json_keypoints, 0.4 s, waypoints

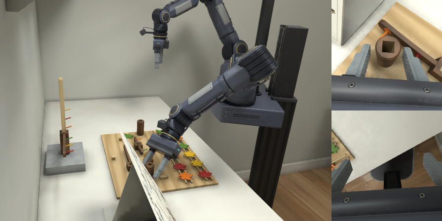R 446 4 286, 0 0 -100, 0 -100 0, 110. L 375 604 49, 37 60 -71, 85 -53 0, 49. Base. Camera 252 1440 591, 9 -93 -36, -99 -12 6
{"right": {"points": [446.2, 3.7, 406.3, 446.1, 68.6, 286.2, 446.0, -61.4, 286.4]}, "left": {"points": [329.9, 531.8, 133.9, 403.9, 585.9, 49.1, 345.3, 622.4, 49.4]}, "base": [0.0, 0.0, 0.000]}

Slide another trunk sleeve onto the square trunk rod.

{"right": {"points": [445.9, 3.7, 406.3, 446.0, 68.5, 286.2, 445.8, -61.5, 286.4]}, "left": {"points": [330.4, 532.7, 131.7, 393.4, 593.7, 47.0, 356.9, 616.5, 47.2]}}
